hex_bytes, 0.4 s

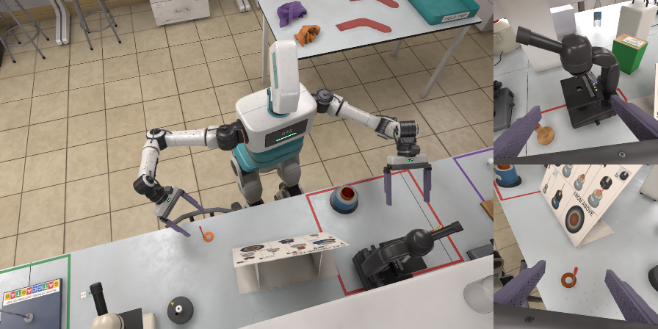R -249 1284 529, 63 72 -28, -41 0 -91, 109. L 560 1132 540, 6 63 -77, -100 0 -8, 128. Base. Camera 1449, -2 85 53, 100 3 0

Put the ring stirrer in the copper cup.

78080B9C1800800800814800800800800800800000800800800
